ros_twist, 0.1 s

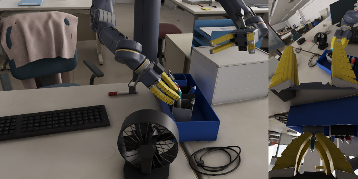R 732 108 122, 12 74 -66, -98 17 1, 10. L 684 280 302, 79 -61 -7, -60 -75 -27, 110. Camera 1582 -21 614, -88 -2 -48, -4 100 2

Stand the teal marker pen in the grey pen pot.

right_twist: {linear: {x: 0.002, y: -0.003, z: -0.015}, angular: {x: 0.00, y: 0.00, z: 0.00}}
right_gripper: {position: 0.000}
left_twist: {linear: {x: 0.000, y: 0.000, z: 0.000}, angular: {x: 0.00, y: 0.00, z: 0.00}}
left_gripper: {position: 0.110}
